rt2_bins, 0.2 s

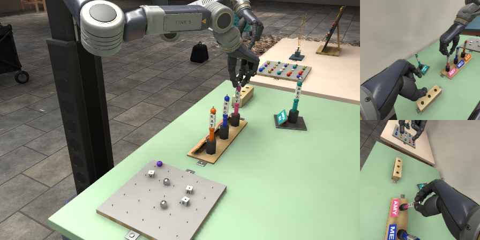R 519 74 146, 0 -1 -100, 43 90 -1, 6, tips 15 36 124, 23 54 125, 7 59 126, -10 40 64, -21 39 57. L 451 302 204, 1 -41 -91, -93 32 -15, 18, tips 15 -23 124, 15 -71 126, 6 -43 74, -10 -40 66, -21 -39 59. Base. Camera 824 -792 487, -45 76 -47, 86 51 0

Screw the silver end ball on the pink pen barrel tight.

0 127 128 129 127 128 64 255 128 128 128 128 128 128 127 127 128 128 128 126 128 129 127 128 128 128 128 128 128 207 128 128 128 128 128 128 128 128 128 128 128 128 128 128 128 128 128 128
